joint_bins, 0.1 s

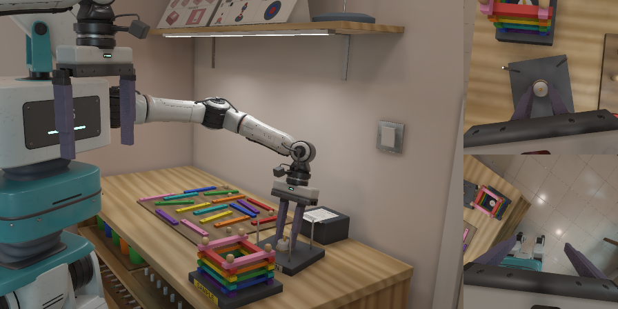R joints 137 31 -100 101 -47 98 -110, 356 -110 406, 0 0 -100, 0 -100 0, 128. L joints 82 61 -99 63 -72 77 -104, 490 454 48, -5 -23 -97, -98 22 0, 36. Torso joints 385. Base. Camera 925 -667 572, -47 85 -23, 87 49 3

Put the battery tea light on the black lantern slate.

128 128 128 128 128 128 128 255 127 128 128 127 128 127 128 65 128 128 128 128
